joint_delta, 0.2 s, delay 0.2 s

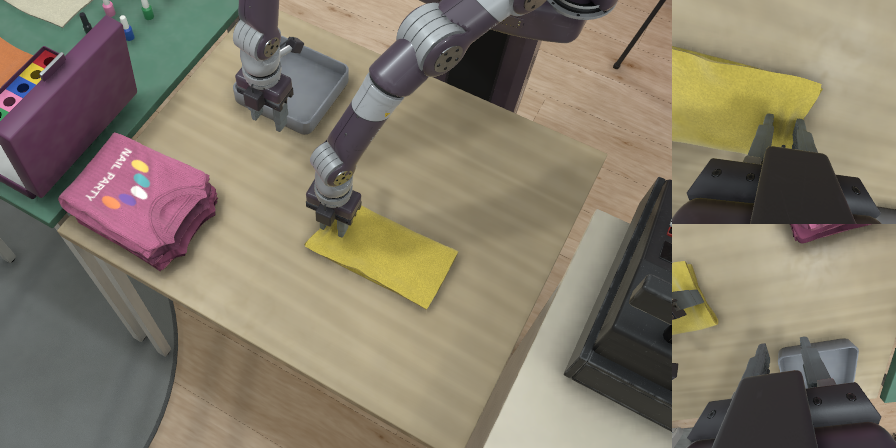R joints 10 37 42 90 2 12 -12, 403 -249 147, 0 1 -100, 0 -100 -1, 45. L joints -30 90 8 48 0 34 33, 488 -54 19, 0 0 -100, 6 -100 0, 30. Torso joints 881. Base. Camera 1090 299 1300, -41 -24 -88, -50 87 0

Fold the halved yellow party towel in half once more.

R500500500500500501501500 L505500504503500493495490 B500500500
